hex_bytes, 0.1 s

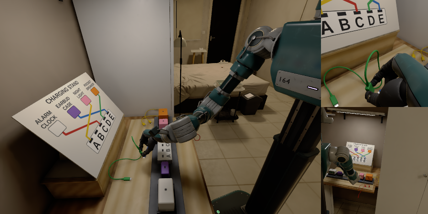R -96 446 432, -48 87 -15, -51 -14 85, 3, tips 16 34 125, 16 59 125, 7 45 63, -10 43 56, -22 42 51. Base. Camera 556, -2 49 87, 100 5 0

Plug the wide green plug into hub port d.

71784C7547198C9903FFF800800800800800800800800800800800800800800800800800800
